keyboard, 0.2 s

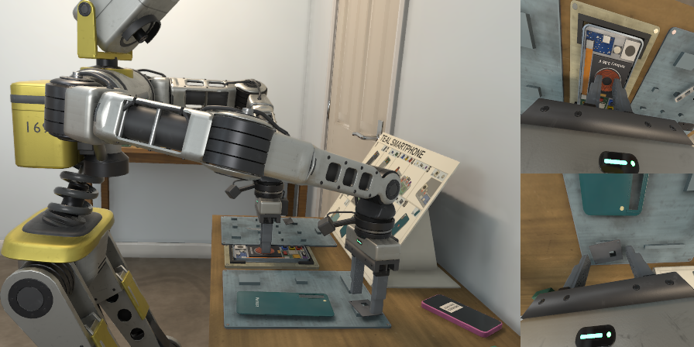R 213 394 779, 1 100 0, -27 0 96, 64. L 33 400 1019, 0 100 0, -10 0 100, 20. Base. Camera 423, 1 22 98, 100 -5 0

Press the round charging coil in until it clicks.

L> r4 s1
